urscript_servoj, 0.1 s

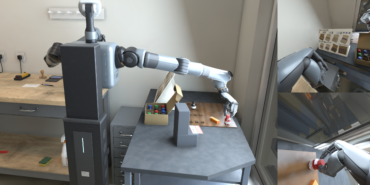R joints 8 81 -26 33 -124 82 -102, 200 -817 73, -31 15 -94, -62 -78 8, 8, tips 16 28 123, 25 60 125, 6 44 73, -13 41 64. L joints 52 47 -34 136 74 -86 54, 420 -18 342, -26 -19 -95, -78 62 9, 0, tips 24 -44 80, 23 -47 124, 6 -44 75, -13 -40 67. Torso joints 718. Base. Camera -1327 -502 723, 93 16 -33, 17 -99 0
servoj([0.1337, 1.4219, -0.4582, 0.5691, -2.1670, 1.4324, -1.7751]) # right
rq_move(234) # right
set_thumb([0.016, 0.028, 0.123]) # right
set_index([0.025, 0.060, 0.125]) # right
set_middle([0.006, 0.044, 0.073]) # right
set_ring([-0.013, 0.041, 0.064]) # right
servoj([0.9079, 0.8239, -0.5921, 2.3794, 1.2906, -1.5010, 0.9485]) # left
rq_move(255) # left
set_thumb([0.024, -0.044, 0.080]) # left
set_index([0.023, -0.047, 0.124]) # left
set_middle([0.006, -0.044, 0.075]) # left
set_ring([-0.013, -0.040, 0.067]) # left
set_torso([0.718])
set_base([0.000, 0.000, 0.0000])

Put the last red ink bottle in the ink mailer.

servoj([0.0805, 1.4776, -0.4411, 0.6400, -2.1199, 1.4597, -1.7600]) # right
rq_move(255) # right
set_thumb([0.017, 0.038, 0.121]) # right
set_index([0.024, 0.051, 0.122]) # right
set_middle([0.006, 0.044, 0.070]) # right
set_ring([-0.013, 0.041, 0.061]) # right
servoj([0.9054, 0.8260, -0.5896, 2.3825, 1.2914, -1.5006, 0.9484]) # left
set_thumb([0.023, -0.044, 0.081]) # left
set_index([0.023, -0.048, 0.124]) # left
set_base([0.000, 0.000, 0.0002])
